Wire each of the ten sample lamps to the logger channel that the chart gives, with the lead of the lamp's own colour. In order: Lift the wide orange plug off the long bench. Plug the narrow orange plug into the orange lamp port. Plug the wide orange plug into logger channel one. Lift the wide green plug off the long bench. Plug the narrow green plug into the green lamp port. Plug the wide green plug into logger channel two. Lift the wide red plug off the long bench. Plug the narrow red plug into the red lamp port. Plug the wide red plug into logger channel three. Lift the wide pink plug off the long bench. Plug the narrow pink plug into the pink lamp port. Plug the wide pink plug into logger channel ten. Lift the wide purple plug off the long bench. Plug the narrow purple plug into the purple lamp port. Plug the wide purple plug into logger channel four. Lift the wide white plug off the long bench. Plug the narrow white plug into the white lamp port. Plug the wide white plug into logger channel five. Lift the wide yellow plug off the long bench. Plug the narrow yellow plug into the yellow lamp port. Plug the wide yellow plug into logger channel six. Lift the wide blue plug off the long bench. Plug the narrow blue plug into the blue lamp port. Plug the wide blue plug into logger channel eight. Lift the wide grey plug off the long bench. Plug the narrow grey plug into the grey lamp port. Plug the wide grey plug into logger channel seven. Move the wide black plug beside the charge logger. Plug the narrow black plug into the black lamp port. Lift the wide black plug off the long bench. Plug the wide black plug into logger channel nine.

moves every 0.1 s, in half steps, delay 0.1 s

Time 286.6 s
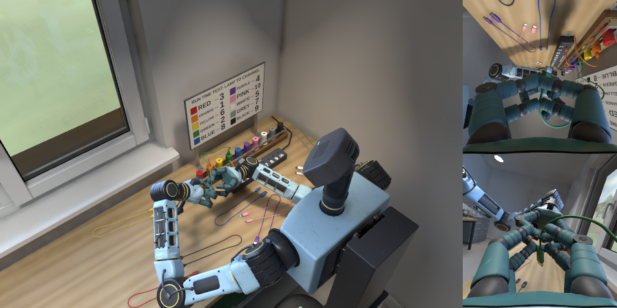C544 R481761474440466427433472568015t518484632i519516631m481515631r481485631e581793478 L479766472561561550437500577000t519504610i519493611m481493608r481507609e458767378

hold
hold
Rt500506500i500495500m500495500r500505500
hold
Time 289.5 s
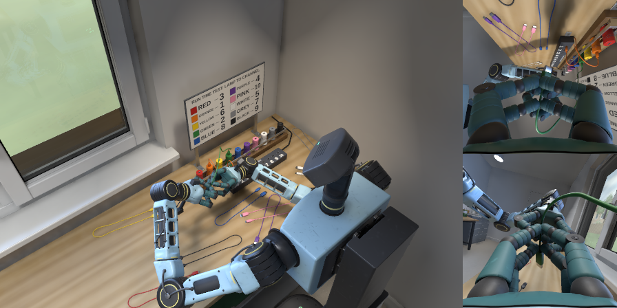C544 R481761474440466427433472568000t518497632i519508632m481508632r481491632e581792478 L479766472561561550437500577000t519507609i519491609m481491608r481509608e458767378

Lm500493501
Li500497500m500497500
hold
hold
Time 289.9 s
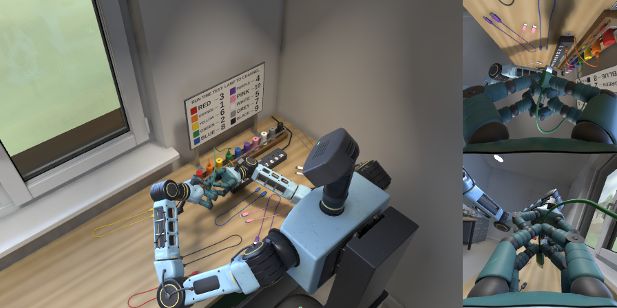C544 R481761474440466427433472568000t518497632i519508632m481508632r481491632e581792478 L479766472561561550437500577022t519519609i519481609m481480609r481519609e458767378

Lr500501501
hold
hold
hold
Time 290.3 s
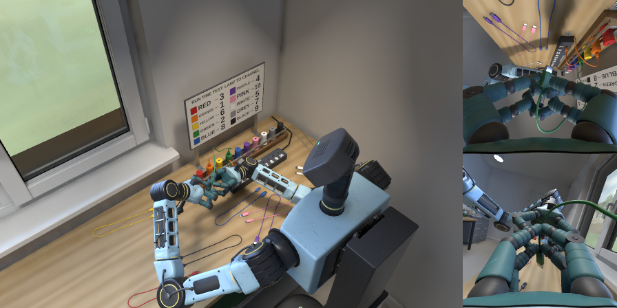C544 R481761474440466427433472568000t518497632i519508632m481508632r481491632e581792478 L479766472561561550437500577023t519519609i519481609m481480609r481520609e458767378

hold
L498496496
L494490492
L483478484
L475470474
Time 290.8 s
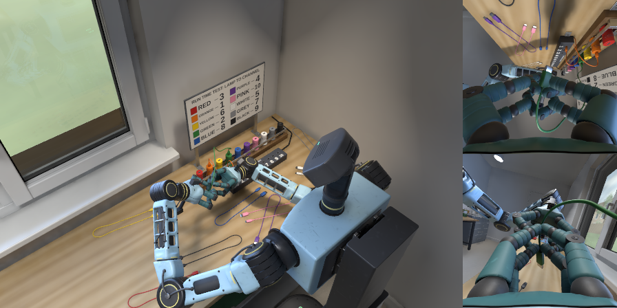C544 R481761474440466427433472568000t518497632i519508632m481508632r481491632e581792478 L478766472561561550437500577023t519519609i519481609m481480609r481520609e458767377

L468468471503504496500r500499500
L470476470507508492500
R507500501498496501500 L480500476516520482500
R512500503498488501500 L492526484525532473500
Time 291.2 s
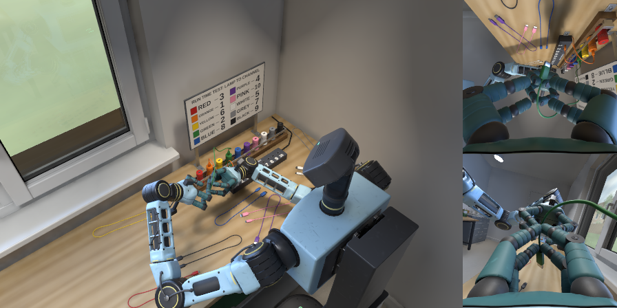C544 R481761474440466427433472568000t518497632i519508632m481508632r481491632e581792478 L474762468563560550438500578023t519519609i519481609m481480609r481520609e457765375

R520500506500476500500 L508546494531538468500
R529498506501466502500 L521554501531536468500
R535498508500458500500 L534548511522526476500
R539498508500454500500 L543536515513516485500
